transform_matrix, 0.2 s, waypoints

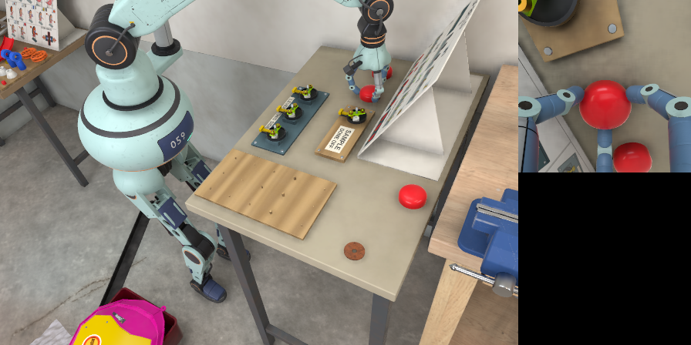R 515 325 15, 0 0 -100, -64 76 0, 52, tips 0 -33 146, 30 17 146, -30 17 146. Base. Camera 820 -603 744, -44 54 -72, 86 49 -16
matrix: -0.765 -0.644 -0.001 0.515 -0.644 0.765 0.002 0.325 -0.001 0.002 -1.000 0.015; gripper: 0.052; thumb: 0.000 -0.033 0.146; index: 0.030 0.017 0.146; middle: -0.030 0.017 0.146
base: 0.000 0.000 0.000

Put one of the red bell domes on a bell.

matrix: -0.621 -0.784 0.000 0.489 -0.784 0.621 0.002 0.300 -0.002 0.002 -1.000 0.054; gripper: 0.038; thumb: 0.000 -0.022 0.143; index: 0.016 0.009 0.141; middle: -0.016 0.010 0.142
